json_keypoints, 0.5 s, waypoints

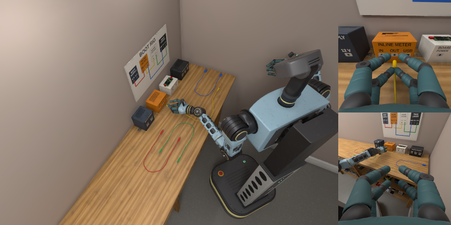R 361 -250 1081, 45 84 -31, 88 -47 0, 16, tips 19 -16 131, 19 16 131, -19 16 131, -19 -16 131. L 547 353 879, 79 57 -22, 58 -81 0, 14, tips 19 15 131, 19 -15 131, -19 -6 132, -19 6 132. Base. Camera -252 635 1945, 56 -18 -80, -41 -91 -8
{"right": {"points": [307.1, -350.4, 1118.4, 344.9, -241.2, 1081.5, 376.5, -258.0, 1081.4], "thumb": [18.6, -16.1, 131.0], "index": [18.6, 15.9, 131.1], "middle": [-18.6, 15.9, 131.1], "ring": [-18.6, -15.9, 131.1]}, "left": {"points": [452.2, 285.0, 905.6, 557.2, 339.5, 879.4, 537.2, 367.2, 879.3], "thumb": [18.6, 15.3, 131.1], "index": [18.6, -15.1, 131.0], "middle": [-18.6, -6.1, 132.4], "ring": [-18.6, 6.0, 131.8]}, "base": [0.0, 0.0, 0.000]}

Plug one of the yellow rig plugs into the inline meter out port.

{"right": {"points": [307.2, -350.2, 1118.5, 344.7, -240.9, 1081.5, 376.8, -258.0, 1081.4], "thumb": [18.6, -16.5, 131.4], "index": [18.6, 16.2, 131.2], "middle": [-18.6, 16.2, 131.2], "ring": [-18.6, -16.2, 131.2]}, "left": {"points": [467.5, 298.5, 900.5, 573.7, 352.3, 877.7, 554.0, 380.4, 877.8], "thumb": [18.6, 14.8, 131.1], "index": [18.6, -14.2, 130.9], "middle": [-18.6, 15.3, 120.5], "ring": [-18.6, -14.9, 120.8]}, "base": [-0.1, 0.0, 0.000]}
